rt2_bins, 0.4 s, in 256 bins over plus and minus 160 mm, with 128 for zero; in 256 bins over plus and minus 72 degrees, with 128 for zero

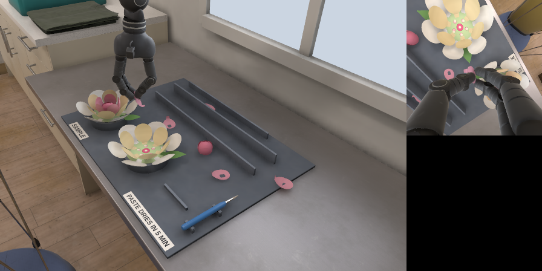R 499 -288 150, -10 1 -99, -49 87 6, 0, tips 0 -9 176, 15 9 178, -15 10 178. Base. Camera -132 -900 634, 69 41 -60, 53 -85 3

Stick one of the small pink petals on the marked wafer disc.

0 86 89 124 135 130 176 255 128 128 128 128 128 128 128 128 128 128 128 128
